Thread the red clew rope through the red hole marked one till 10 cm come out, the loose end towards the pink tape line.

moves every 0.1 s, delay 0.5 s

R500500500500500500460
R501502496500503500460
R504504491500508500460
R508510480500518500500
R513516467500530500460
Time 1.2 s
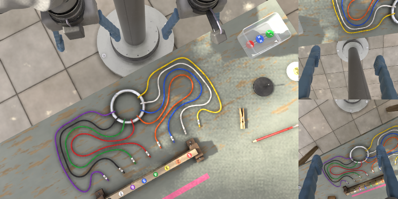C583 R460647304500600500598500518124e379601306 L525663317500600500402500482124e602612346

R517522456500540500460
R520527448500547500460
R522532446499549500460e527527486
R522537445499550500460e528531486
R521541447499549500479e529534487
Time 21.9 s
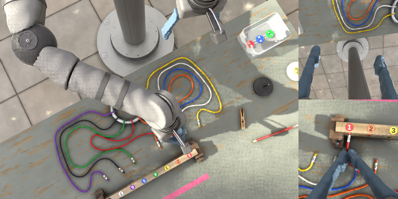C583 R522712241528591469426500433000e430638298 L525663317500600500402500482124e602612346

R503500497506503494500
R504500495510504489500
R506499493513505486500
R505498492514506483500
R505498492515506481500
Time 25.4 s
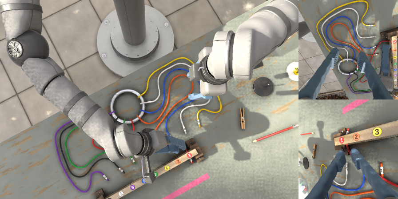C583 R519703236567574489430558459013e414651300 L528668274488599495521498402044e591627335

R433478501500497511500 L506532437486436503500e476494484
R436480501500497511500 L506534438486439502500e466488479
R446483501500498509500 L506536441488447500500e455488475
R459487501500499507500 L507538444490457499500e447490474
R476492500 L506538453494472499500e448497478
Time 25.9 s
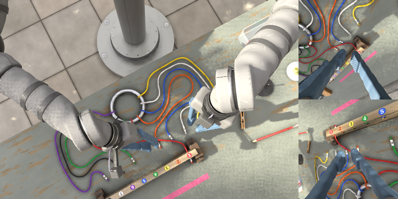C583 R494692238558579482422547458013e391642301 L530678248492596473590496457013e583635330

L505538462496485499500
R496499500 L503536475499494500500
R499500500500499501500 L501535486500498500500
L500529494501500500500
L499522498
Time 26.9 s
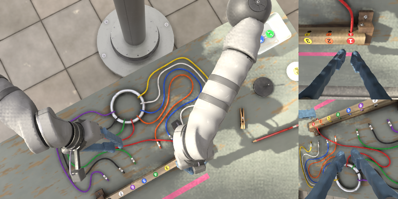C583 R473685238548586483419537456013e378633304 L533706218516592464595496532013e555637318

L500507500506500502500
L499511501509500503500
L499513502509500503500
L499512502508500503500
L498509502506500502500
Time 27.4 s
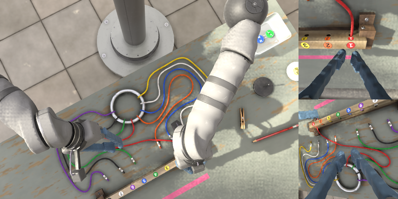C583 R473685238548586484419537456013e379633304 L533708218516592464595495532013e554638318

L498506502
hold
L500501501
hold
hold
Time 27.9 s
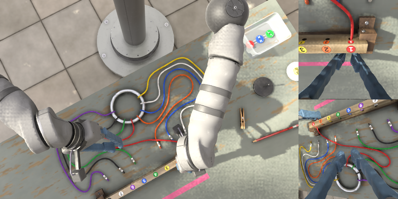C583 R473685238548586484419537456013e379633304 L533712219512596475595496531013e540638316

hold
L500500500500500500487
hold
hold
hold
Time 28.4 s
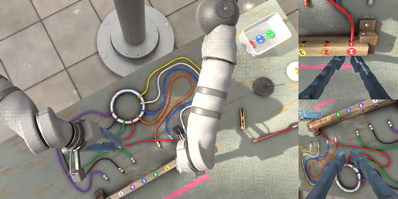C583 R473685238548586484419537456013e379633304 L533713219512596476595496531013e538638316

hold
hold
hold
hold
L502499497498499500500
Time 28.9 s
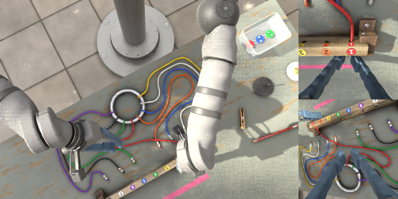C583 R473685238548586484419537456013e379633304 L533713219512596476595496531006e538638316

L505498493495499499500
L510497487490498498500
L514498481486497496500
L516499476482494495500
L517501473480492493500
L517501471479491493500
L517501470479491492500e498509501
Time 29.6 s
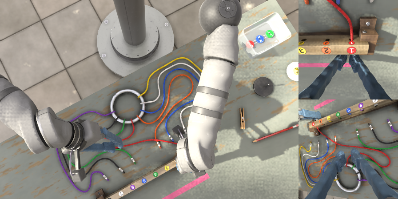C583 R473685238548586484419537456013e379633304 L533712218513596474595496532005e539638316

L516502471480493493500e490507500
L515503473482494493500e484507500
L512503478486497495500e482507500
L509502484490498496500
L505501490
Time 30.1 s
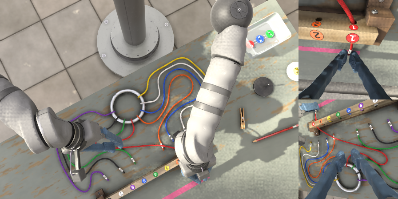C583 R473685238548586483419537456013e379633304 L541712207525584451590498543005e547642318

hold
hold
hold
hold
hold
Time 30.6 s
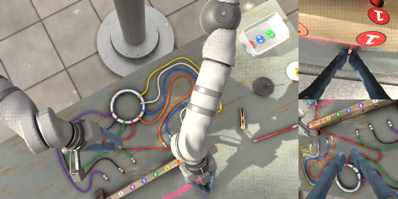C583 R473685238548586483419537456013e379633304 L545713199534571438588500548005e540645318

L500500500500500500518
hold
hold
hold
hold
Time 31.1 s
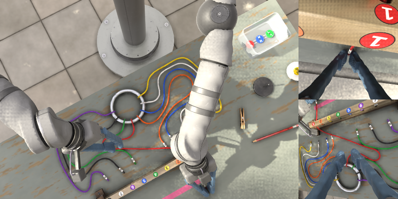C583 R473685238548586484419537456013e379633304 L546713198534571438588500548005e539645318

hold
L500498500
L500493501
L499484502e519483498
L496472507501501501500
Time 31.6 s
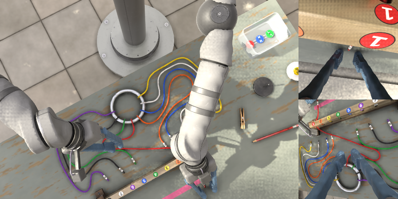C583 R473685238548586484419537456013e379633304 L546713198534571438588500548024e539645318

L492460514
L489452523503500502500
L485447530504500502500
L483447534505500502500
L483450533505500502500
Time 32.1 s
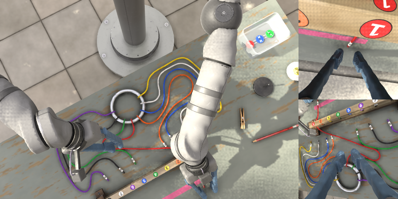C583 R473685238548586484419537456013e379633304 L545709199534570437588500547024e544641317

L486459527
L489470520
L493483512502500501500
hold
hold
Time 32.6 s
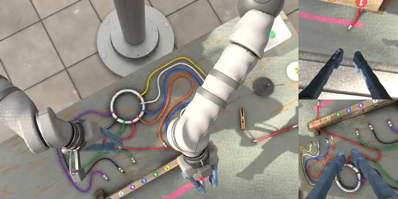C583 R473685238548586484419537456013e379633304 L540689209532573440588500547024e560623319

hold
hold
hold
hold
hold
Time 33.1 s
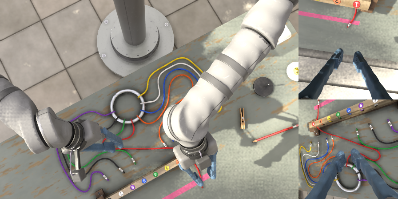C583 R473685238548586484419537456013e379633304 L537682215531575442588500547024e564617320

hold
hold
hold
hold
hold
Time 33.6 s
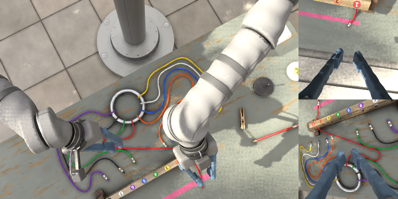C583 R473685238548586484419537456013e379633304 L537681215531575442588500547024e563617320

hold
hold
hold
hold
hold
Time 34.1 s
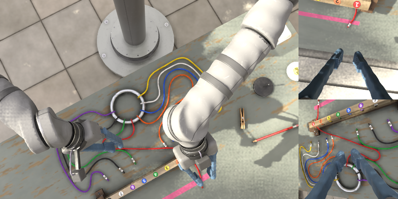C583 R473685238548586484419537456013e379633304 L537681215531575442588500547024e563617320

done
